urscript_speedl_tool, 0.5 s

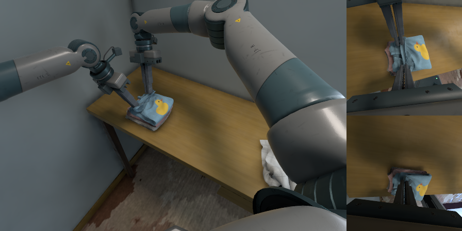R -107 488 571, 3 93 -38, 85 -22 -47, 4. L -158 489 485, 38 92 12, 81 -26 -53, 3. Base. Head -24 49. Camera 1418, 0 76 66, 100 0 0

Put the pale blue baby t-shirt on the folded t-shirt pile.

speedl(in_tool([0.002, -0.044, -0.002, 0.10, -0.01, -0.02]), a=5) # right
rq_move(203) # right
speedl(in_tool([-0.002, -0.041, -0.005, 0.16, 0.01, 0.03]), a=5) # left
rq_move(202) # left
set_base([0.000, 0.000, 0.000])
set_head([0.00, 0.00])
